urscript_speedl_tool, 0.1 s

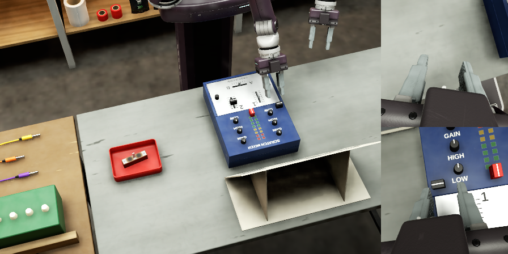R 224 1361 1113, 14 81 -57, -97 0 -24, 36. L 392 1333 1295, -10 82 -56, -98 0 18, 47. Base. Camera 1492, -3 81 58, 100 4 0

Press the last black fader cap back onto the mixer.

speedl(in_tool([0.005, -0.019, 0.004, 0.00, 0.00, 0.00]), a=5) # right
rq_move(157) # right
speedl(in_tool([0.000, 0.000, 0.000, 0.00, 0.00, 0.00]), a=5) # left
rq_move(128) # left
set_base([0.000, 0.000, 0.00])
